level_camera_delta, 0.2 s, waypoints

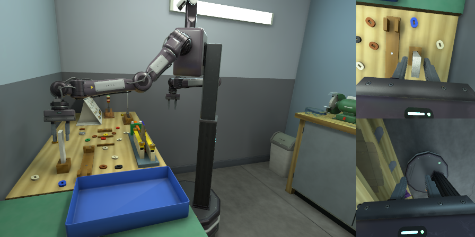R -34 341 1619, 0 100 0, 99 0 16, 40. L -483 324 804, 10 96 -28, -94 0 -34, 36. Base. Camera 1252, 1 26 97, 100 -5 0

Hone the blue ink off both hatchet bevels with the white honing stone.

R500500500500500500500 L500502499500500500500 B500500500
